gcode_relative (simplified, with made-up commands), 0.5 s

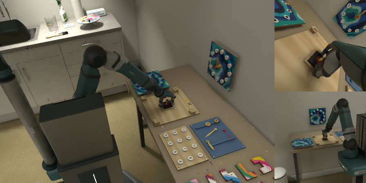R 146 -520 10, 0 0 -100, 14 -99 0, 23, tips 16 21 106, 16 75 107, 6 44 74. Base. Camera -740 -128 872, 77 -19 -61, -30 -95 -9

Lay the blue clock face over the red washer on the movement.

G91 G1 X0.1 Y-0.4 Z30.4 A0.0 B0.0 C0.0 S23.0
M100 (index) 0.4 -1.8 0.0
